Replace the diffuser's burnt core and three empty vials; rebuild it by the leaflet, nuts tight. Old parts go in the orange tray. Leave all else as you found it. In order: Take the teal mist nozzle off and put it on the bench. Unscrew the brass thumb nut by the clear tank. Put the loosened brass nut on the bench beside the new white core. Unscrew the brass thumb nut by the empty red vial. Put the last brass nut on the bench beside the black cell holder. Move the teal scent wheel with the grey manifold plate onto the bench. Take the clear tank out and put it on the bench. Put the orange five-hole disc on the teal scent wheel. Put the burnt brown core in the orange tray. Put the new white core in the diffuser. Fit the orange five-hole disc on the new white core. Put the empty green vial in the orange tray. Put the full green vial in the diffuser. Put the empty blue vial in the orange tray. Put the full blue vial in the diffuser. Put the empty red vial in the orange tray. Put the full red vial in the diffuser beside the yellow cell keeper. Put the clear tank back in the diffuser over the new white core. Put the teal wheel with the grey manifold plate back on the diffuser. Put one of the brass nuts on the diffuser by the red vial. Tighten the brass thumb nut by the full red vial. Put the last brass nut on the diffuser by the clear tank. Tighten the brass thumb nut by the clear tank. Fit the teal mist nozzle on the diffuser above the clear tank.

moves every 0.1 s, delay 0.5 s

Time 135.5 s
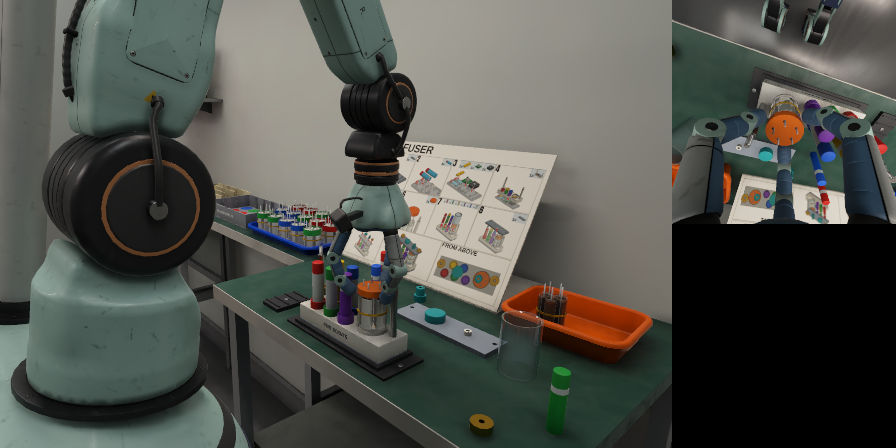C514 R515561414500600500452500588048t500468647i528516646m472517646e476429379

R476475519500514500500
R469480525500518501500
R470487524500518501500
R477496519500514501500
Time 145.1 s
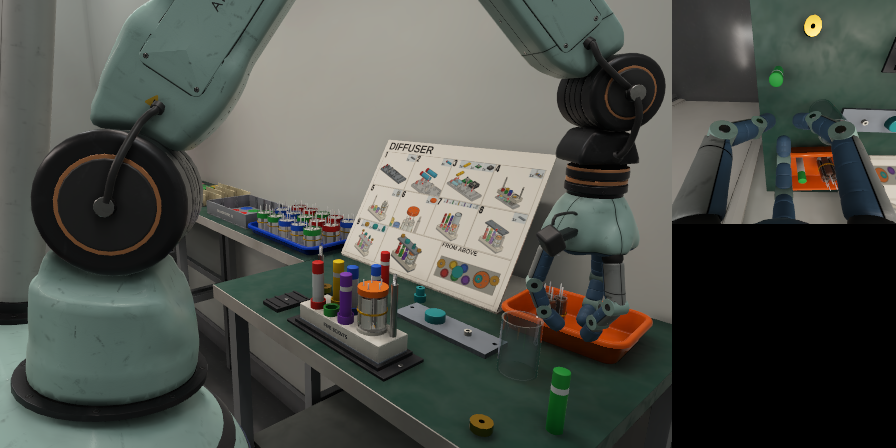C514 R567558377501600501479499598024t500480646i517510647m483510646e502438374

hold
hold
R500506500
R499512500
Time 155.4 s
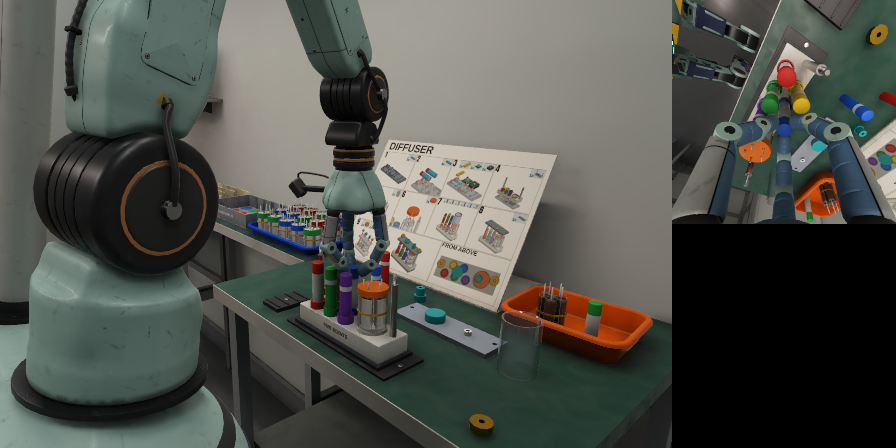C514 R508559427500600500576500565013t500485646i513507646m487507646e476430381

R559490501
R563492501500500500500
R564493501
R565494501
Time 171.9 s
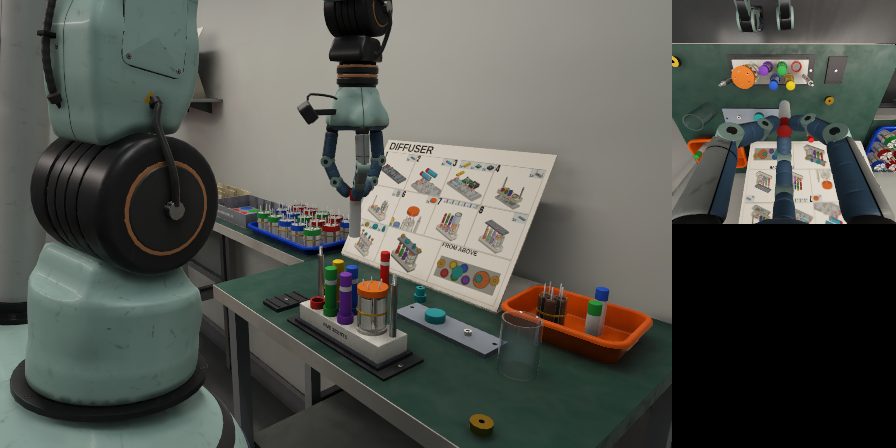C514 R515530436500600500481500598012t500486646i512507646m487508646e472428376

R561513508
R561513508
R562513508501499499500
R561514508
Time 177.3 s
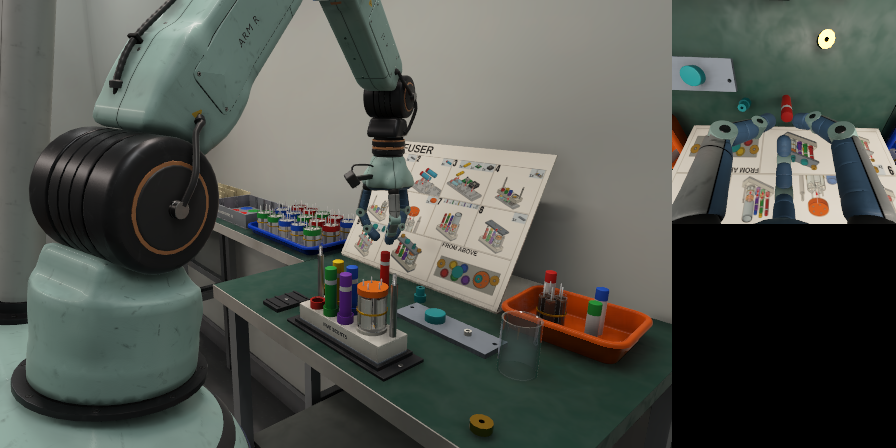C514 R524561475501600500480500598023t500480647i517510647m483510647e490449412

R502510502
R502512501
R501511500
R500507500
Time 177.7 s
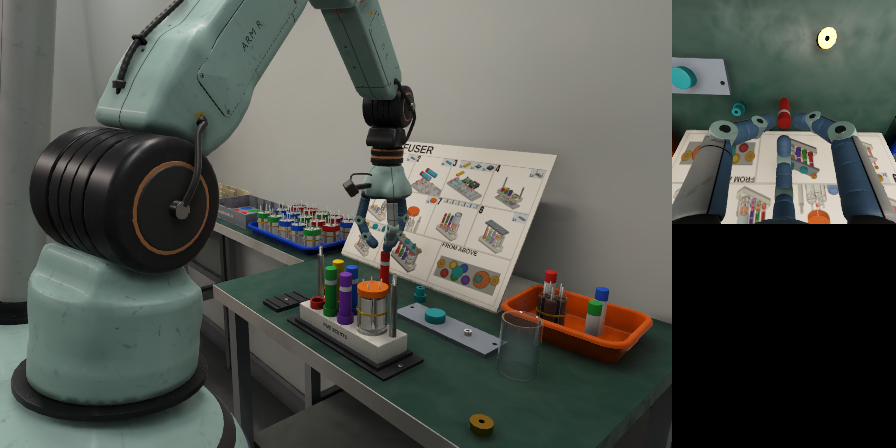C514 R524563475500600500480500598023t500480647i517510647m483510647e491449413

hold
hold
hold
Rt500505500i496497500m504498500
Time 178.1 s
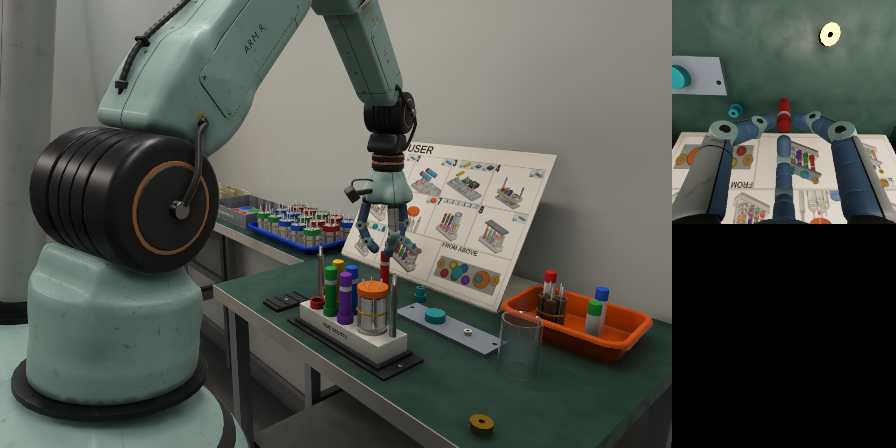C514 R525567475500600500480500598023t500480647i517510647m483510647e492452415

hold
Rt500505500i495497500m504498500
Rt500505500i495497500m504497500
Rt500502499i496498498m503498498
Rt500506497i492495495m509495495
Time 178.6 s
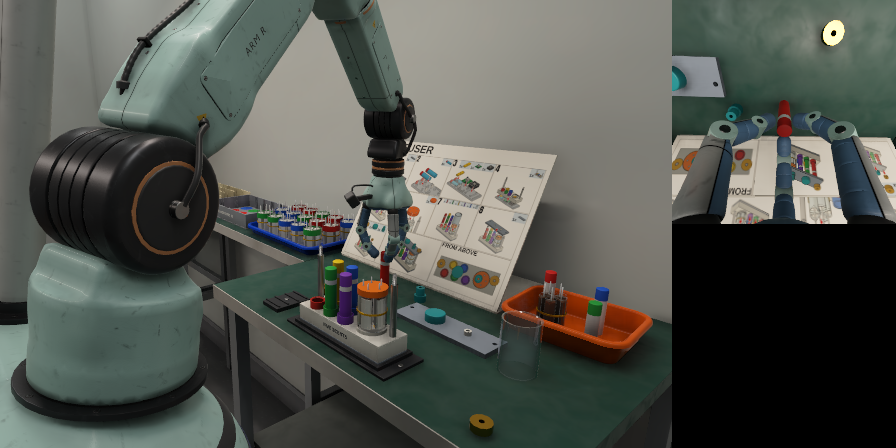C514 R525568475500600500480500598022t500481647i517510647m484509647e492452415

Rt500510494i487492491m513492491
Rt500511494i486492492m514492492
R500494499m513493493
R499484497t500510495i487493493
R496474486
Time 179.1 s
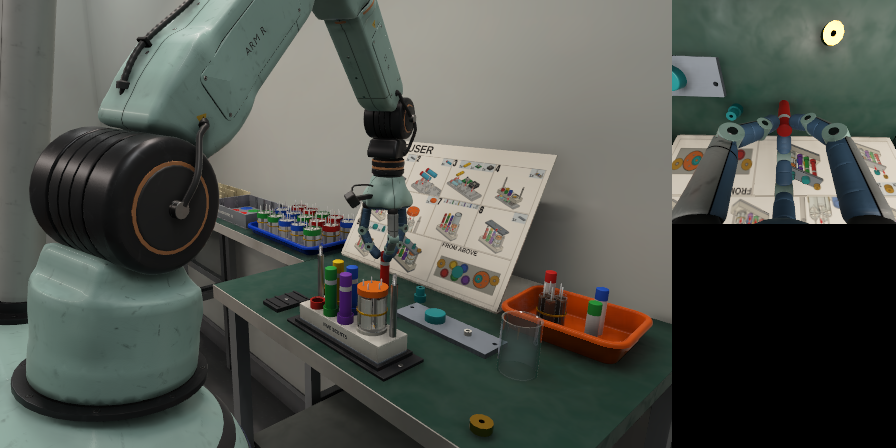C514 R524568475500600500480500598014t500485647i513507647m486508647e492452415

R491467470
R487463457
R485462451
R484462449499501501500
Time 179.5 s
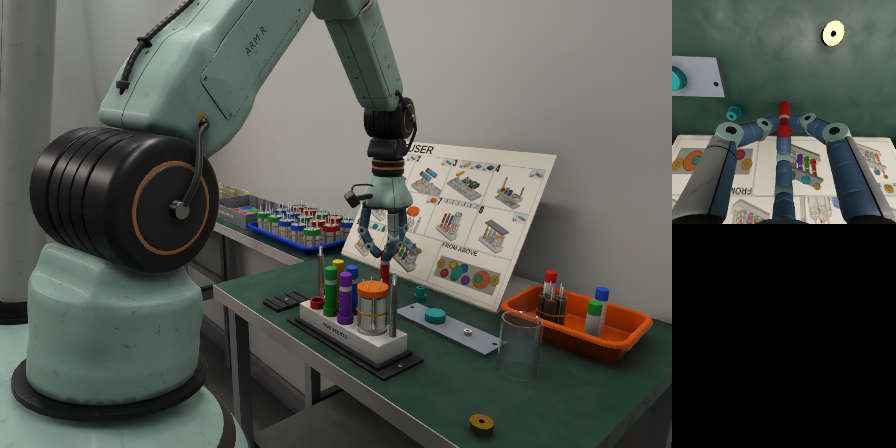C514 R524567475500600500480500598012t500486646i512507646m487507646e491450413

R482462449
R474467453499501500500
R460477461
R453492471
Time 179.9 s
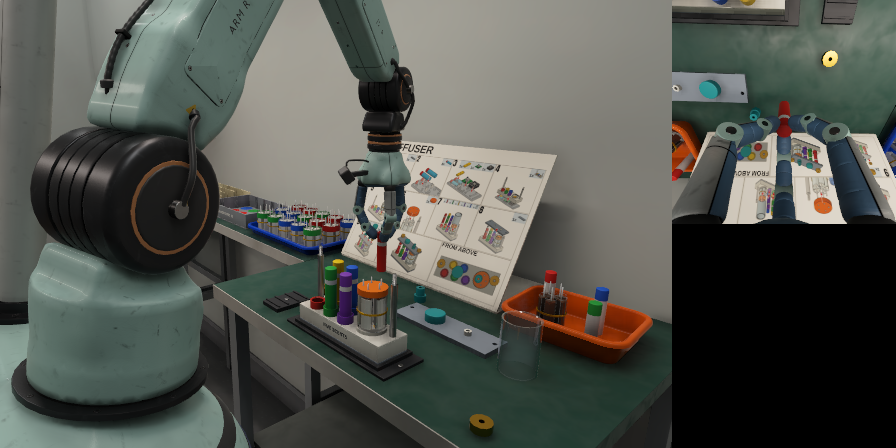C514 R520552461501600501480499598012t500486646i512507646m487507646e483437396

R455508480
R468524490
R486536496499501501500
R497537499
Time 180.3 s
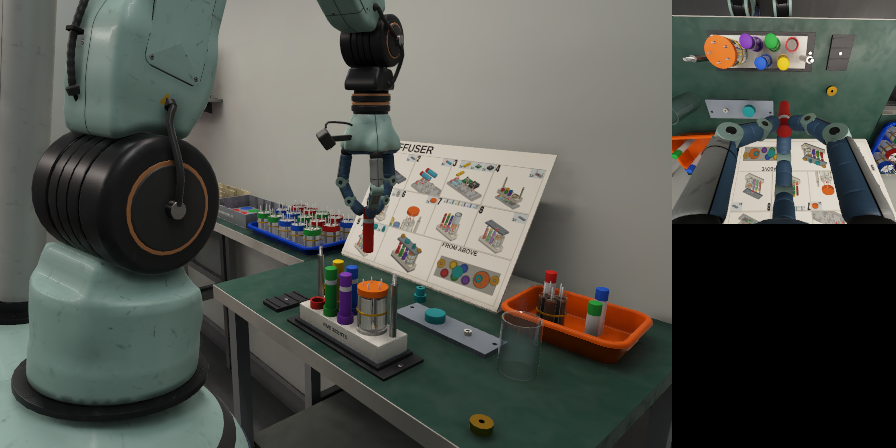C514 R511537440501600501481499598012t500486646i512507646m487507646e470427374

R500530500500500501500
R500519500
R500508500
hold
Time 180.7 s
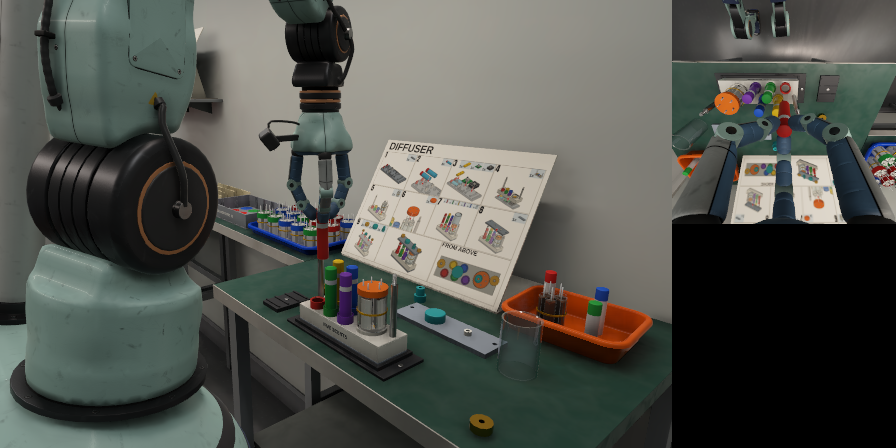C514 R494543433501600500481500598012t500486646i512507646m487507646e468427371

hold
hold
R499502499502500497500
R499504499504500495500
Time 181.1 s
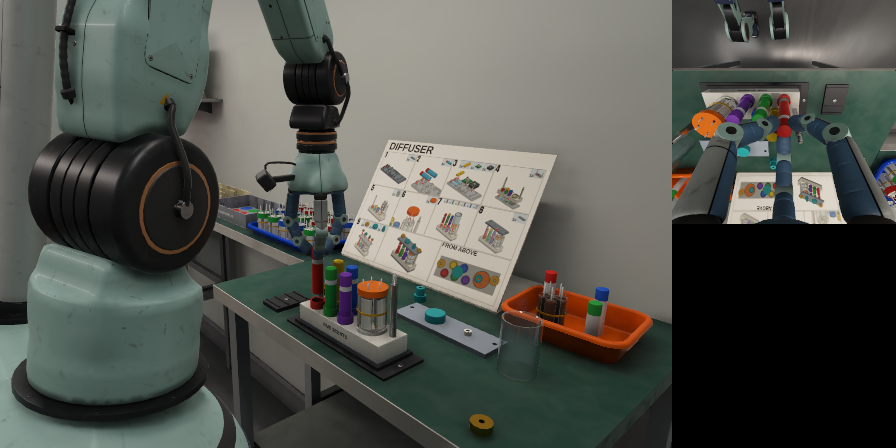C514 R494554433500600500482500598012t500486646i512507646m487507646e471428378

R499504499504500496500
R499504499
R500505500
R500505500
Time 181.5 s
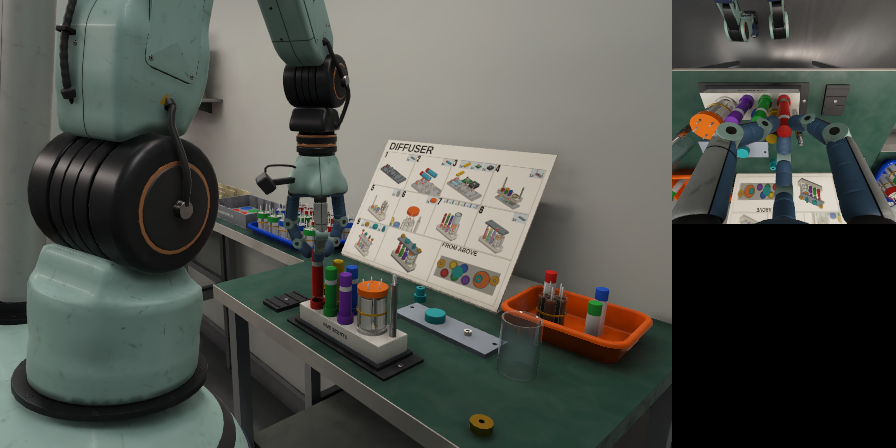C514 R494555433502600501481499598012t500486646i512507646m487507646e471428377

R500500500
hold
hold
hold
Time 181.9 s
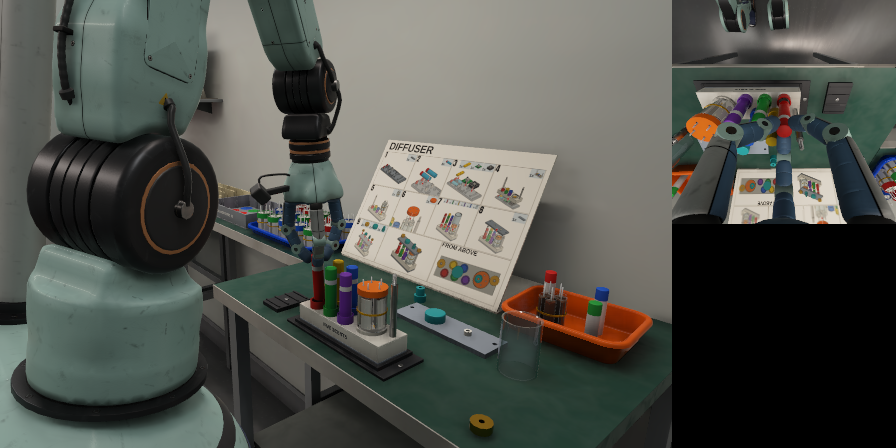C514 R494557432505600505481496598012t500486646i512507646m487507646e471428377

hold
hold
R500496500
R500493500
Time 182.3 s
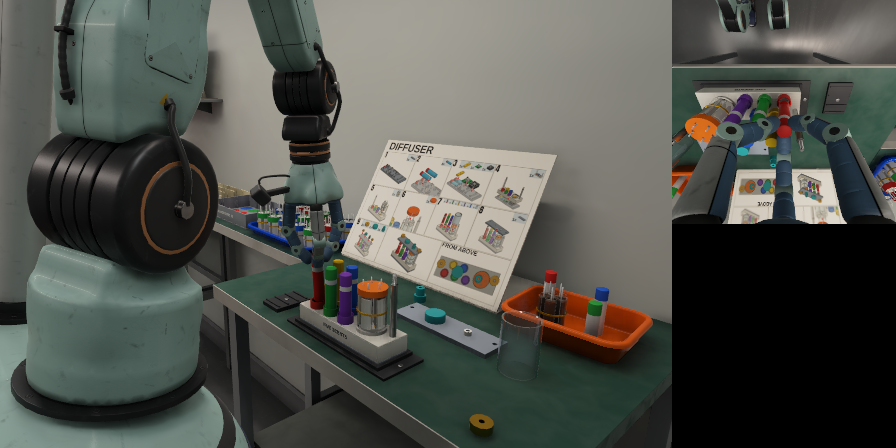C514 R494556432505600505481496598012t500486646i512507646m487507646e471428377

R500494500
hold
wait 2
R500501500499500501500
R501503501496500503500
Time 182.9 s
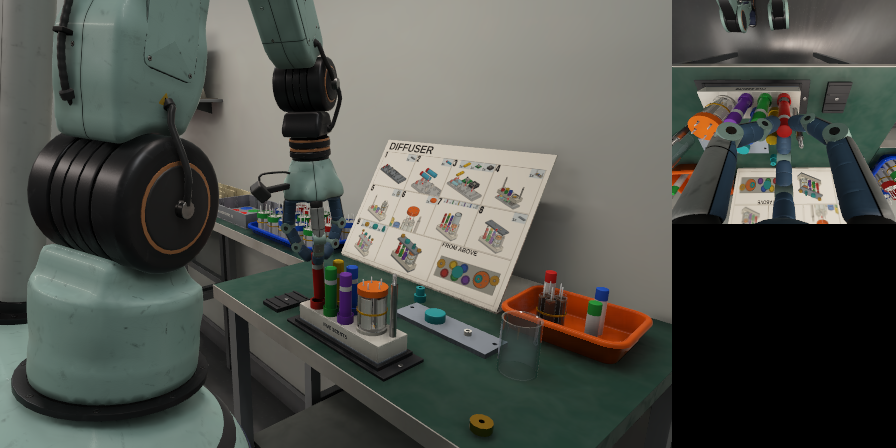C514 R494555432505600505481496598012t500486646i512507646m487507646e470427375

R501504502495500504500
R501505501497500503500
R500505500
R500505500
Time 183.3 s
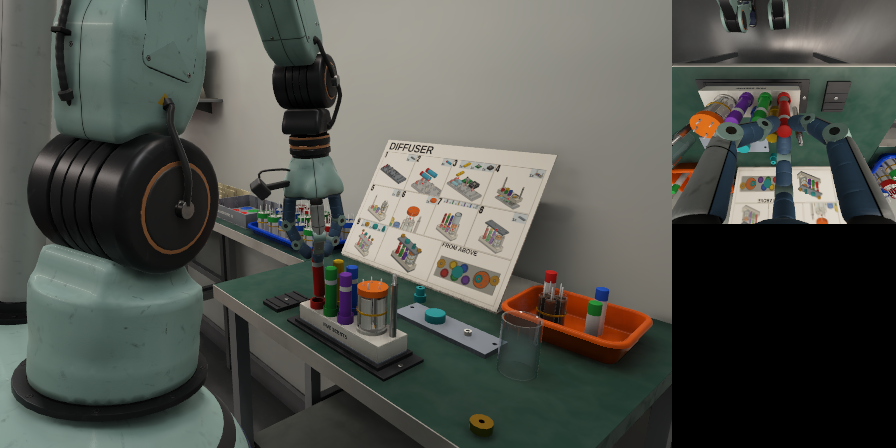C514 R494554432505600504481497598012t500486646i512507646m487507646e470427375

R500505500
R500505500
R500505500
R500505500
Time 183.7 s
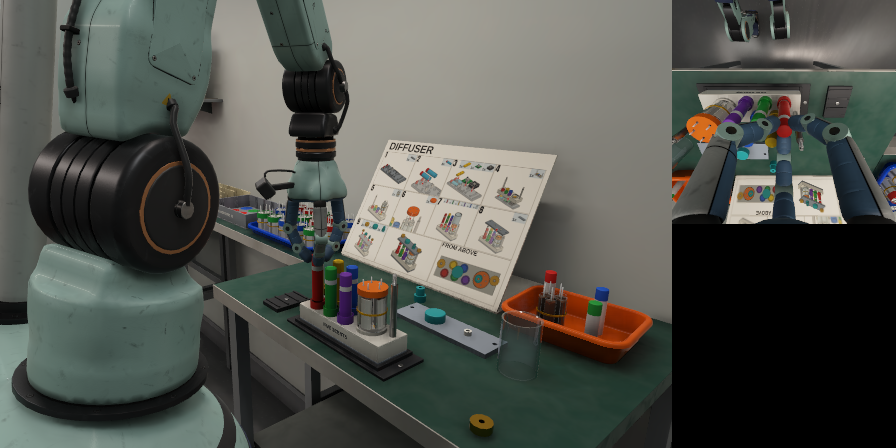C514 R494557433500600499481501598012t500486646i512507646m487507646e472429380

R500504500
R500500500
hold
hold
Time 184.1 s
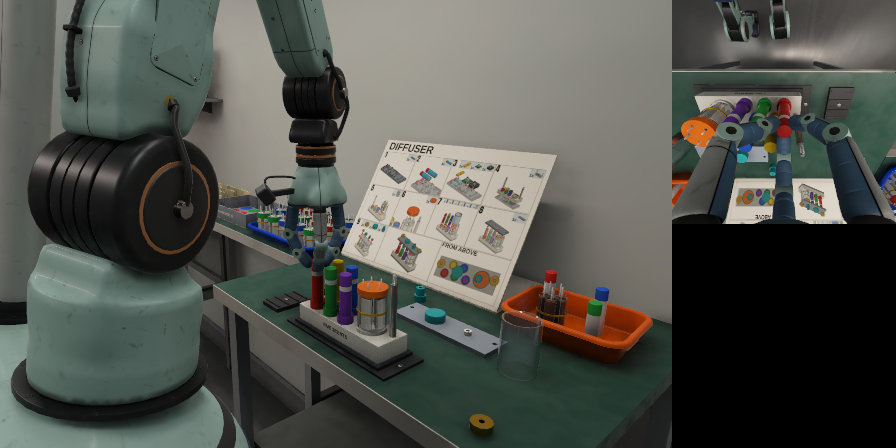C514 R494559433500600499481501598012t500486646i512507646m487507646e473429382

hold
hold
hold
Rt500509496i489493494m512494494
Rt500504498i495497497m506497497
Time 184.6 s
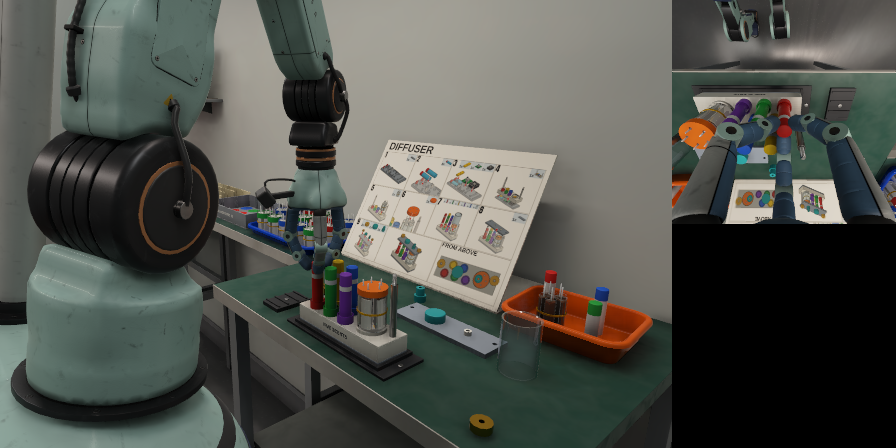C514 R494559433501600499481501598013t500486646i513507646m487508646e473429382

R500500500t500499500i501500500m499500500
Rt500497500i502501500m498501500
Rt500496500i504502500m496502500
Rt500487500i511507500m489507500
Rt500478500i519511500m481511500
Rm484509500
hold
Rt500497500
hold
R500492500
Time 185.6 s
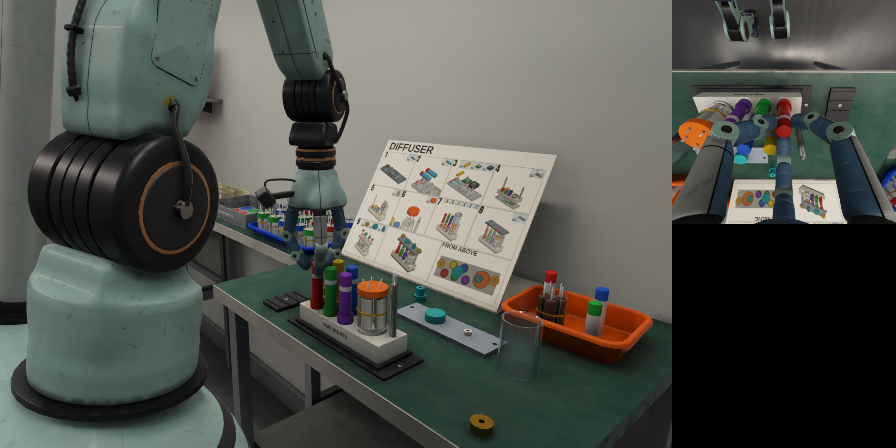C514 R494559433501600499481501598030t500477646i520511646m480512646e473429382

R501482500
R514477494
R532477486
R546479480
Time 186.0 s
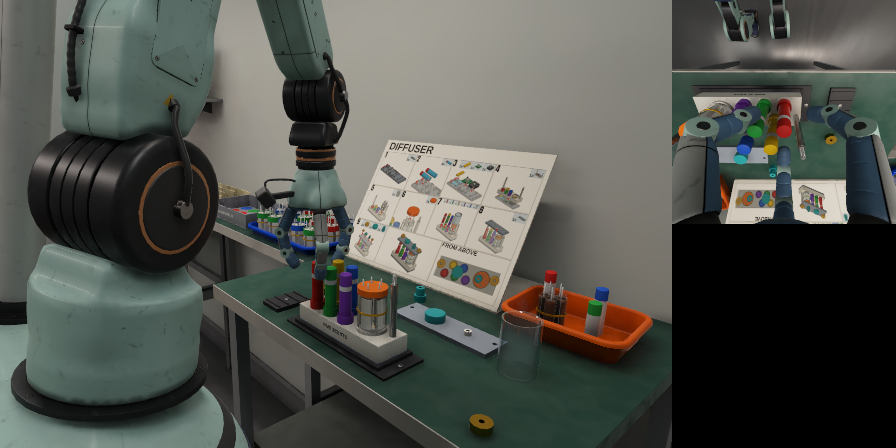C514 R494559433501600499481501598060t500462646i533519646m467519646e473429382

R554482477500499500500
R558488475
R559494474
R560502474
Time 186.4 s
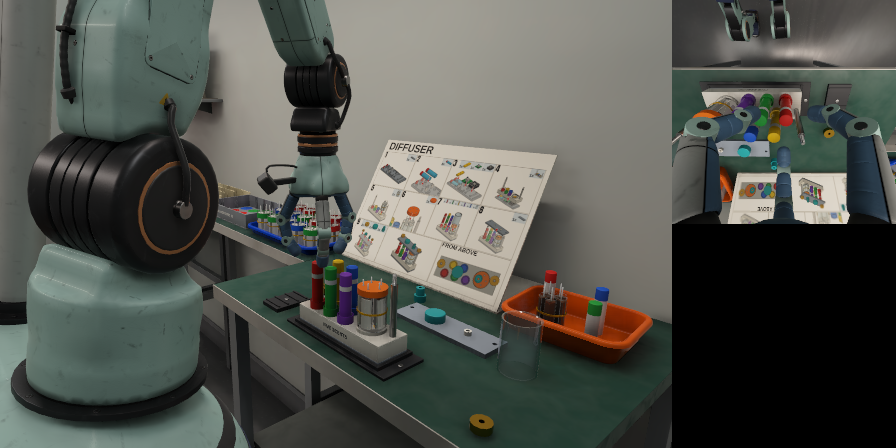C514 R498552431500600500481500598061t500462646i534519646m466519646e470428375

R559509474
R558516474
R557522475
R553525477499499499500
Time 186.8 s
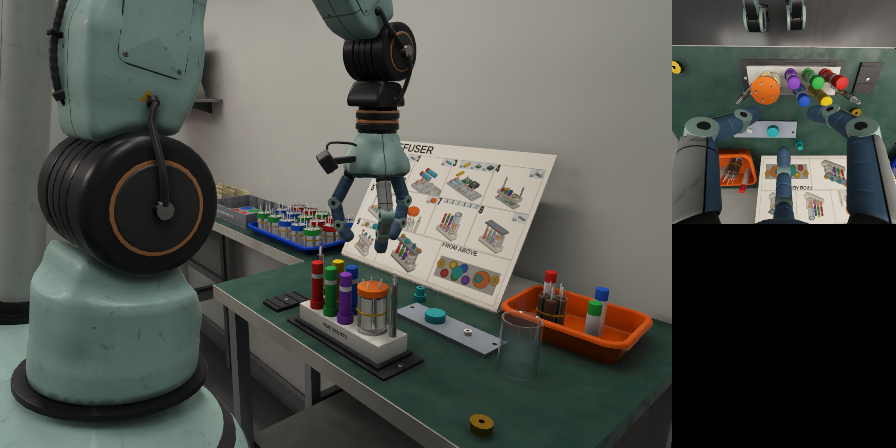C514 R522545421499600501481499598061t500462646i534519646m466519646e473428375

R546527480
R531526486
R514524494500500498500
R503516499
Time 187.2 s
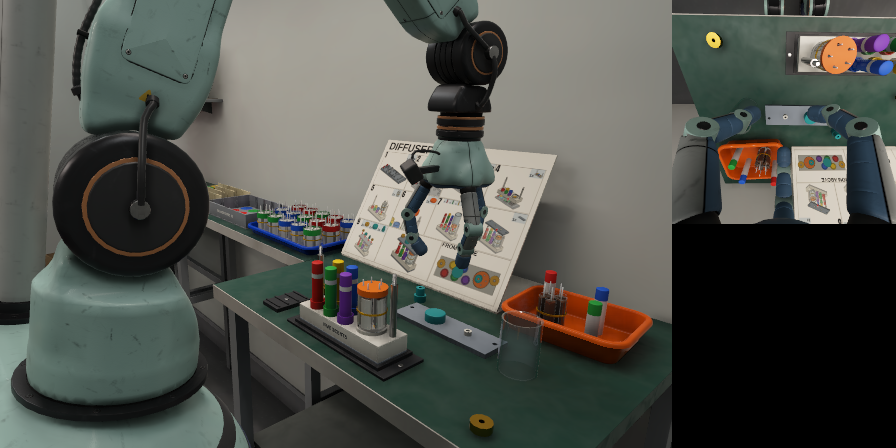C514 R547549410499600501481499598061t500462646i534519646m466519646e489434381

hold
hold
hold
R500507500
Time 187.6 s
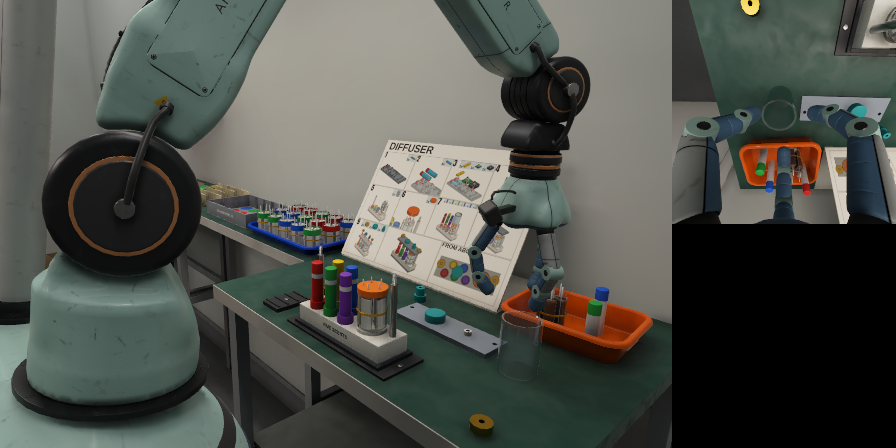C514 R564560403499600500480500598061t500462646i534519646m466519646e503441383

R500512500
R500513500
R500511499
R500507499
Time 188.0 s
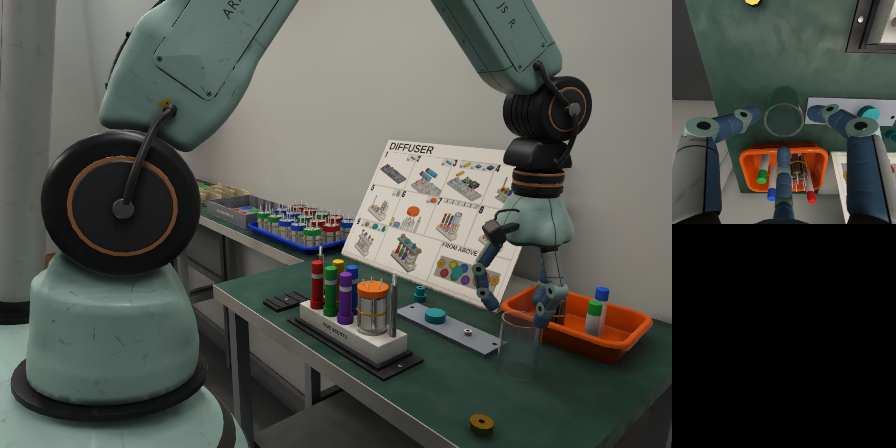C514 R564563403500600500480500598061t500462646i534519646m466519646e503441383

hold
hold
hold
Rt500504500i496498500m504498500
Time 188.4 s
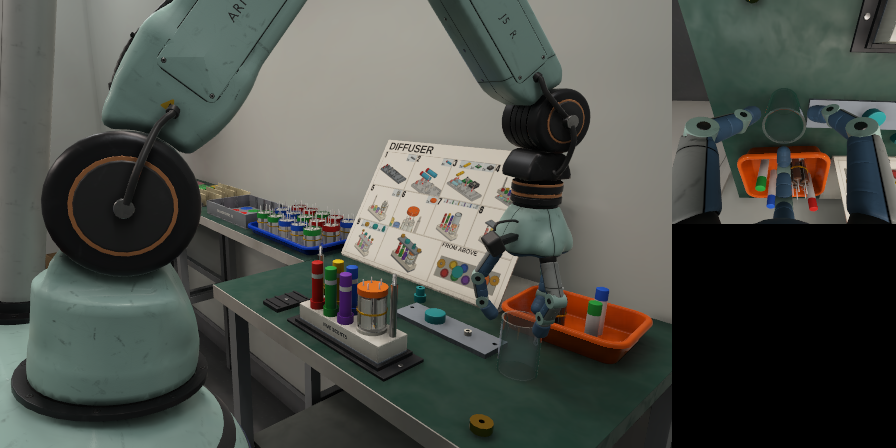C514 R564567403500600500480500598061t500462646i534519646m466519646e506443384

hold
Rt500504500i496498500m504498500
Rt500504500i496498500m504498500
Rt500504500i496498500m504498500
Rt500504500i496498500m504498500
Rt500501499i498499499m502499499
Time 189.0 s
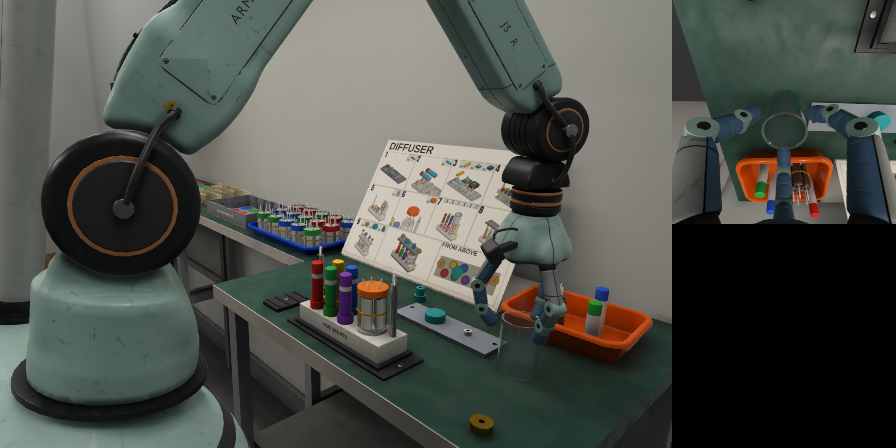C514 R564568403500600500480500598057t500464646i532518646m468518646e506443384

Rt500505498i492496497m508496497
Rt500510497i487493495m513493495
Rt500511497i486492495m514492495
R499494501
R498484502
R489474507500498500500
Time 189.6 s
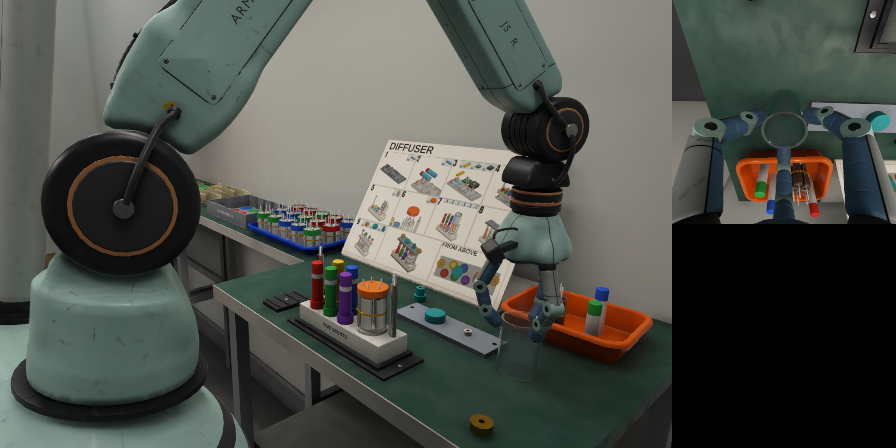C514 R564568403500600500480500598049t500468646i528516646m472516646e506443384

R476467516500495500500
R466462523500493500500
R460460526500492501500
R459460527500492501500
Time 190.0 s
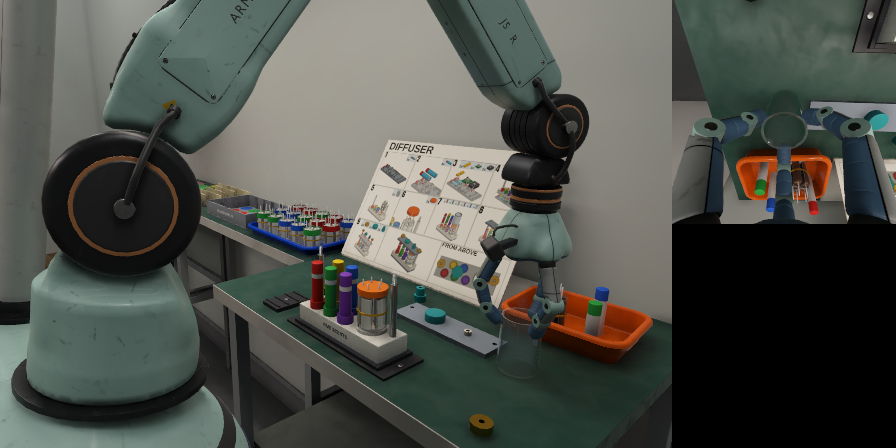C514 R564565403500600500480500598047t500469646i527516646m472516646e504442384

R458460527500492501500
R454463521500492501500
R448471509500491501500
R447483496500491501500
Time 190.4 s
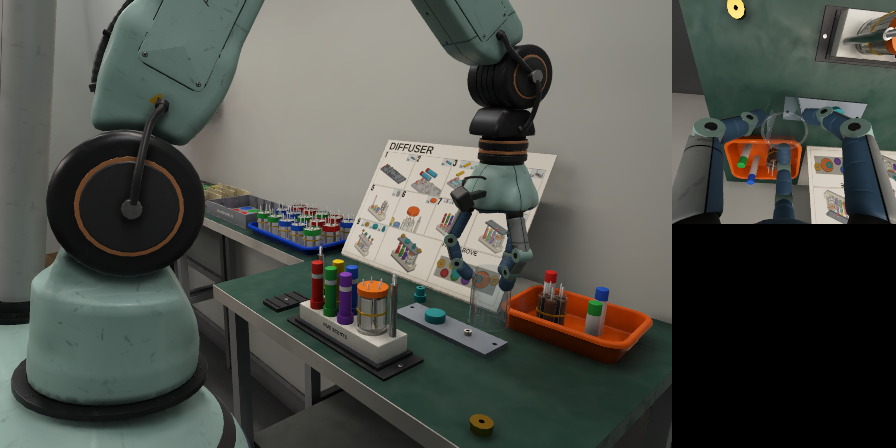C514 R550549412501600500471500596047t500469646i527516646m472516646e488433381

R450498486500493501500
R464510485500495502500
R483517492
R496516498
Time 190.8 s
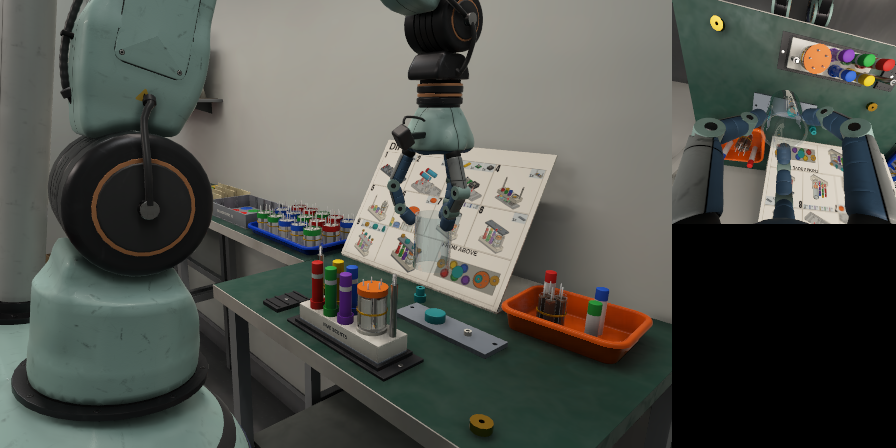C514 R530534420501600500459501591047t500469646i527516646m472516646e471427373

hold
hold
hold
R500501499
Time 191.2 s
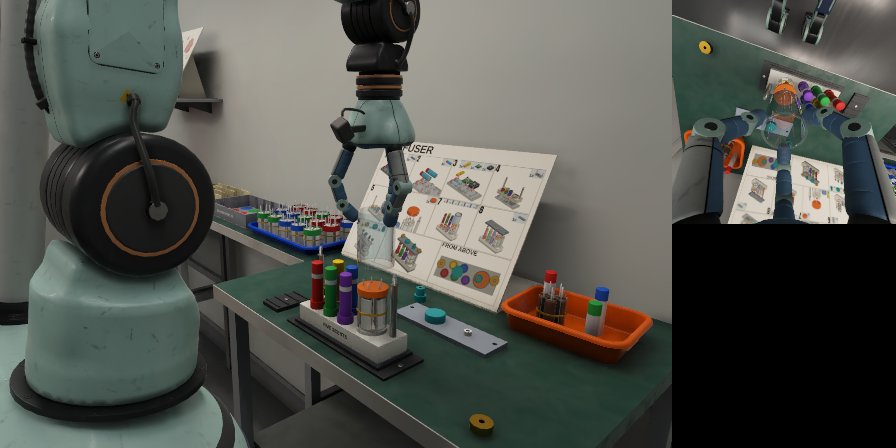C514 R515537414500600500452500588047t500469646i527516646m472516646e462426365

R500503498
R500505498
R500505499
R500505500
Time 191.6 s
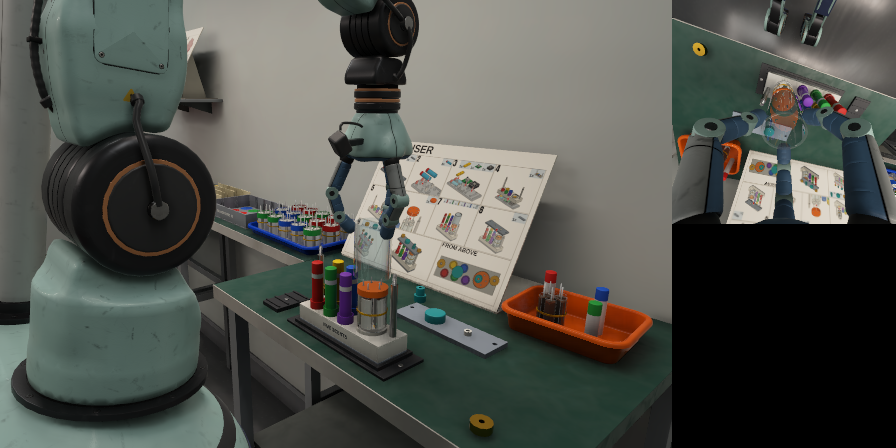C514 R515539414500600500452500588047t500469646i527516646m472516646e463426366

R500506500
R500506500
R500505500
R500505500
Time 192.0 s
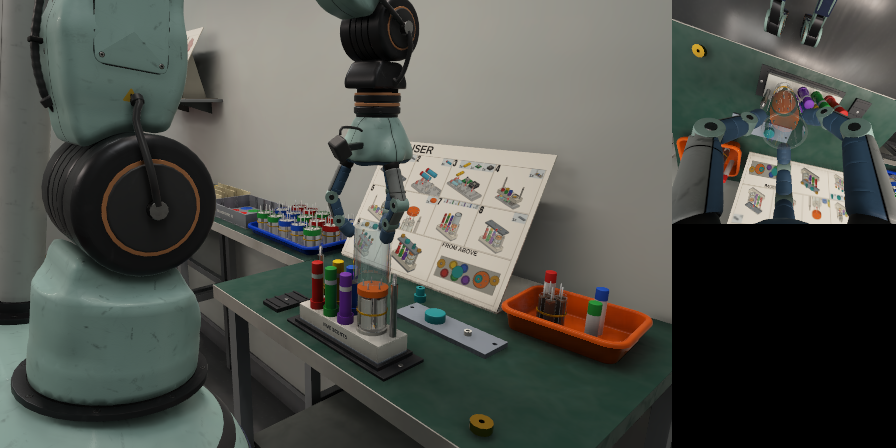C514 R515540414499600500452500588047t500469646i527516646m472516646e464426367

R500506500
R500506500
R500505500
R500505500
